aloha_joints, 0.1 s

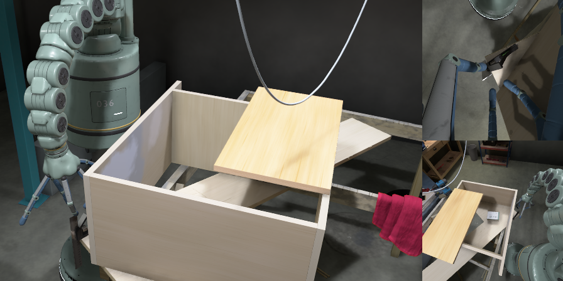R joints -4 25 24 12 -7 20 -67, 483 -195 903, -6 16 -98, 89 46 2, 46, tips 0 -29 192, 138 -45 165, 17 24 192, -17 23 191, -138 -45 165. Torso joints 317. Camera 1615 -342 1753, -78 39 -49, 42 91 5
[-0.069, 0.445, 0.426, 0.214, -0.119, 0.345, -1.168, 0.25, 0.000, -0.029, 0.192, 0.138, -0.045, 0.165, 0.017, 0.024, 0.192, -0.017, 0.023, 0.191, -0.138, -0.045, 0.165, 0.317]

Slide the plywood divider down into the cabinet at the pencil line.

[-0.069, 0.398, 0.437, 0.220, -0.241, 0.376, -1.102, 0.25, 0.000, -0.029, 0.191, 0.138, -0.045, 0.165, 0.017, 0.024, 0.192, -0.017, 0.024, 0.191, -0.139, -0.045, 0.165, 0.317]
